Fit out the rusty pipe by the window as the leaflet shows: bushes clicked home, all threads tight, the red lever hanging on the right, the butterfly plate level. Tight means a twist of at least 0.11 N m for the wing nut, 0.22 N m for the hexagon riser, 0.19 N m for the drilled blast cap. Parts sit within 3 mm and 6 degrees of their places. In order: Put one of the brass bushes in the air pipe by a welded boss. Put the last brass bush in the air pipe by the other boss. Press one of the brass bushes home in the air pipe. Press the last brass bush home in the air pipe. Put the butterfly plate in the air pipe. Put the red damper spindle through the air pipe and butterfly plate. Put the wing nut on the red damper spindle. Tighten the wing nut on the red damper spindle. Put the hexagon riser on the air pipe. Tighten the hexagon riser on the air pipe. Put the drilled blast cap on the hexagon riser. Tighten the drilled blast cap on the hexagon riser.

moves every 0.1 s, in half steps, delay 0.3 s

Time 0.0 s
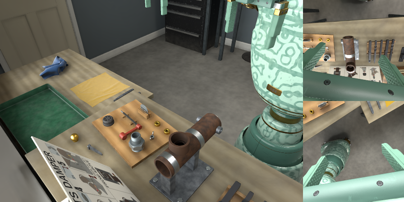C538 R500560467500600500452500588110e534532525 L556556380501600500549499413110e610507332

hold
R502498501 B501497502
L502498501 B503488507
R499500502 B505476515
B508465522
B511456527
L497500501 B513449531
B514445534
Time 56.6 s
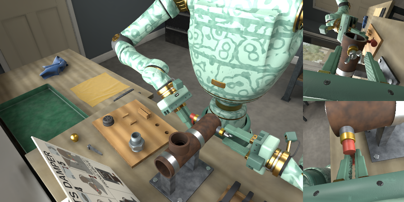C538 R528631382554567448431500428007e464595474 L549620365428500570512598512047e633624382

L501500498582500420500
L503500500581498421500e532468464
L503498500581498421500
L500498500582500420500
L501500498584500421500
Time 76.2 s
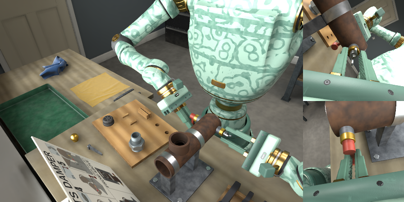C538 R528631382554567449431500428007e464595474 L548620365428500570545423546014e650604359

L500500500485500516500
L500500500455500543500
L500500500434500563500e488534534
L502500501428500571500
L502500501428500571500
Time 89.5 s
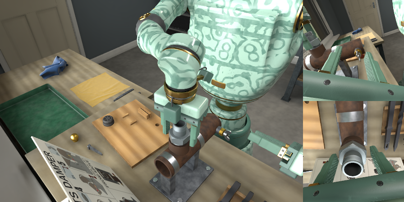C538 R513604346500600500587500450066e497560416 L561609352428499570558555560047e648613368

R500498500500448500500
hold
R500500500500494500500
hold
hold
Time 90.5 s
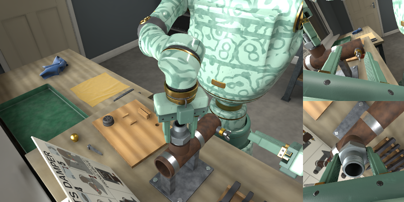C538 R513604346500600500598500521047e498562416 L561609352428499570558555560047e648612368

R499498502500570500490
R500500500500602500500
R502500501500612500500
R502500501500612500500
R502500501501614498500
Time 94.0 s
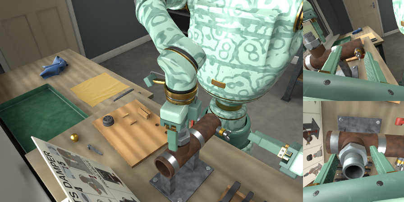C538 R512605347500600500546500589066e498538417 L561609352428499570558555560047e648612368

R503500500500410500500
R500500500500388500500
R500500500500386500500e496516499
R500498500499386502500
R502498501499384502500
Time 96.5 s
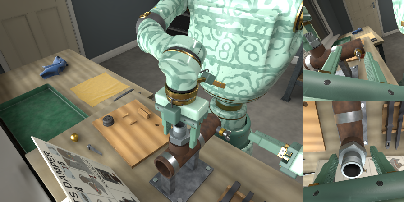C538 R513605346500600500584500446066e497559416 L561609352428499570558555560047e648612368

R500500500500466500500
R500500500500488500500
hold
hold
R502498501500500500460
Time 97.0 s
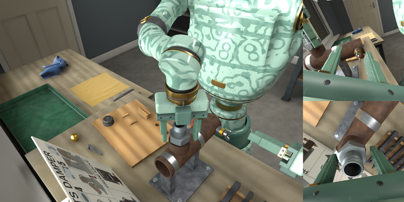C538 R513605346500600500600500505066e498562416 L561609352428499570558555560047e648612368

R502498501500500500460
R502498501500500500460
R502498501500500500490
R502498501500508500490
R502500501500550500490
R502500501500594500500
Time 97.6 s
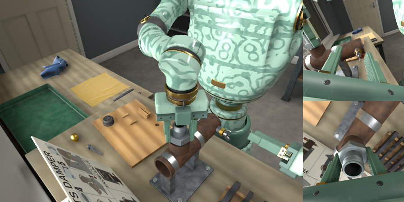C538 R513605346500600500600500505048e498561416 L561609352428499570558555560047e648612368

R503500503500616497500
R504500501500620497500
R504500501500620497500
R506500499500620497500
R506500499500620497500
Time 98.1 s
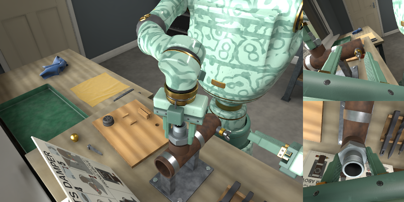C538 R512605346499600500587501451048e498560416 L561609352428499570558555560047e648612368

R506500499500622497500
R507500498498622499500e496480502
R507502498498622499500
R508502496497620497500
R507502495497620497500
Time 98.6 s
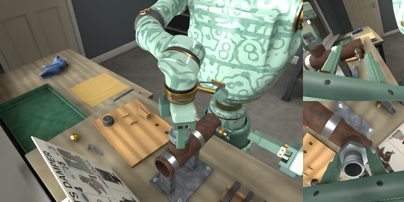C538 R512605347499600501498501400048e497556416 L561608352428499570558555560047e648612368

R507502495497622497500
R505502494498622499500
R505502494497620500500e501478498
R503502493497620500500e502474501
R503502493497622500500
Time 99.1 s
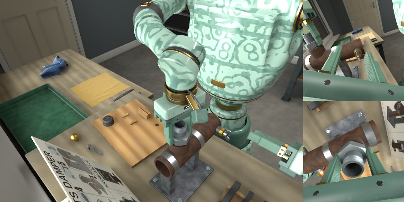C538 R512605347499600501406500466048e496551417 L561608353428499570558555560047e648612368

R502502494497622500500
R501504493497622500500
R499504494499622502500
R499504494499622502500
R498504496499620502500
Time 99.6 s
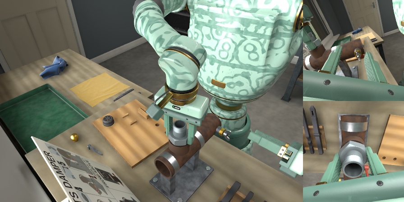C538 R513605347500600501419500559048e496546417 L561608353428499570558555560047e648612368

R498504496499620502500e510474500
R498504499499614502500
R498504499499574502500 L500500500
hold
hold
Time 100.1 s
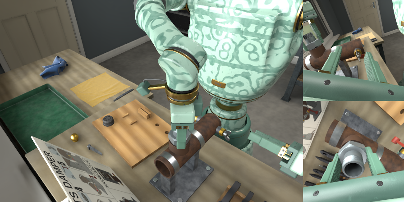C538 R513605346500600500525500597048e498539416 L561608352428499570558555560047e648612368

hold
R497504500500502503518
hold
R500502500500500500500
hold
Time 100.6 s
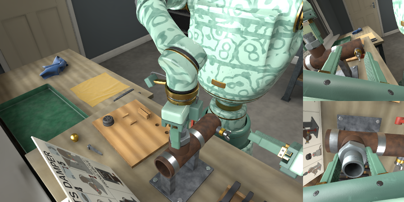C538 R513605346500600500546500589048e499539416 L561609352428499570558555560047e648612368

R502498501500474500500
R500496500499430502500
R500498500499398502500
R500498500500386500500
R502498501500386500500
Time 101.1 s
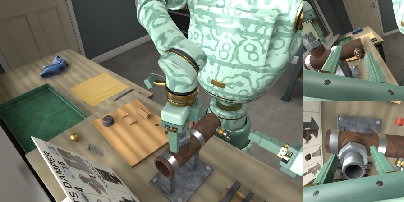C538 R513605346500600500540500592066e499540416 L561609352428499570558555560047e648612368

R502500501500386500500e496516499
R500500500500384500500
R500500500500384500500
R500498500500386500500
R499498502499386502500
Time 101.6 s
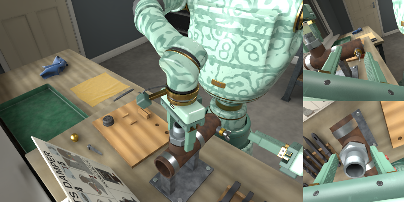C538 R513605346500600500446500584066e497545417 L561609352428499570558555560047e648612368

R500498500499386502500
R502500501499386502500e500514497
R502500501502386501500
R500498500500384500500
R500500500499384502500
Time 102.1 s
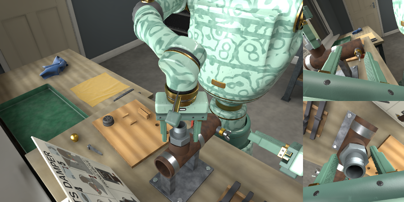C538 R513605346500600500401500484066e496551417 L561609352428499570558555560047e648612368

R500500503499386502500
R500498503499386502500
R500498500500386500500
R500500500499384502500
R500500500499384502500e504510498
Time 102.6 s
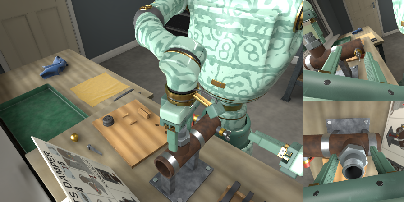C538 R513605346500600500455500411066e496555416 L561609352428499570558555560047e648612368

R500498500499386502500
R502498501499386502500
R502500501499386502500
R500500500500384503500
R500498500502396501500
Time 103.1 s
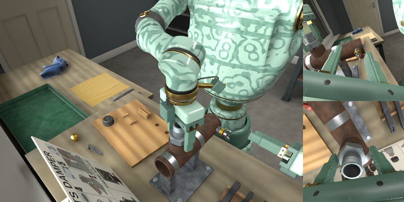C538 R513605346500600500563500422066e497559416 L561609352428499570558555560047e648612368

R502498501500420500500
R502500501500450500500
R499500502499478502500
hold
hold
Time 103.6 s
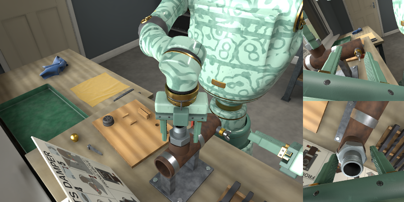C538 R513605346500600500600500499066e499562416 L561609352428499570558555560047e648612368

R500498500500500500460
R500498500500500500460
R502498501500500500460
R504498501501500498490
R504498501500508497490
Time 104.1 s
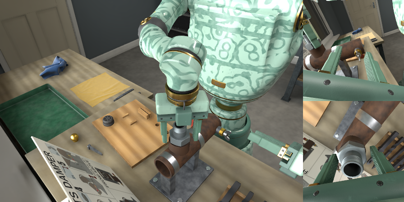C538 R513605346499600500600501505058e499562416 L561609352428499570558555560047e648612368

R504500501498548499490
R503500503500592497500
R504500501500614497500
R504500501500620497500e492482501
R507500501500620497500
